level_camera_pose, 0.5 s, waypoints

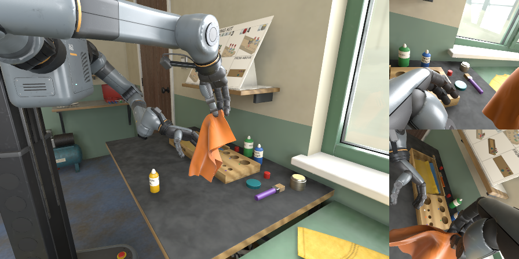R 55 128 569, 17 98 -5, 27 0 96, 0, tips 16 53 117, 25 63 124, 6 65 124, -14 60 121. L -15 302 709, 30 62 -73, -93 0 -38, 57, tips 17 -10 124, 27 -83 124, 6 -83 125, -16 -84 121. Camera 417, 0 29 96, 100 1 0
R514532392517598495527500596000t500500500i500500500m500500500r500500500 L496576427530562427407500462057t500500500i500500500m500500500r500500500

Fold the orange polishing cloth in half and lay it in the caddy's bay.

R512532393518598501497500600000t505521487i498478491m500491497 L497576428523562425404500471058t500501500i500500501m500499500
